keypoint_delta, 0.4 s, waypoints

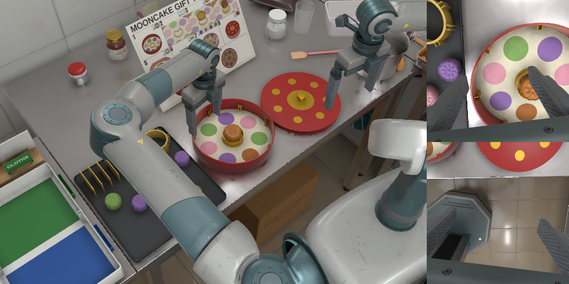R 360 911 842, 0 100 0, 87 0 49, 128. L -30 1052 870, 0 100 0, 66 0 75, 94. Camera 1159, 0 80 60, 100 0 0

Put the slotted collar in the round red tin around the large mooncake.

R500500500501500500501500500 L358514480498499503506499496
